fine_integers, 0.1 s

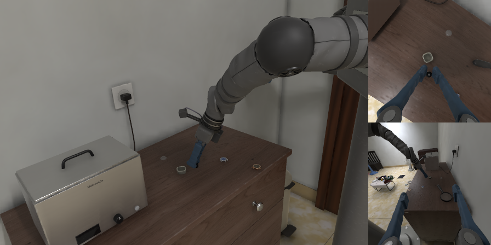R 373 -306 228, 56 78 -28, 82 -57 6, 124. L 601 83 49, 40 -12 -91, -28 -96 0, 15. Camera 484 880 553, 16 -90 -41, -99 -14 -8
37259,-30554,22812,-19062,-10469,-14679,12400,60077,8284,4948,29768,-4292,6495,1452

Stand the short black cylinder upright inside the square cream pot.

37253,-30556,22815,-19058,-10471,-14678,12400,61188,8927,4844,29866,-3919,6649,1081
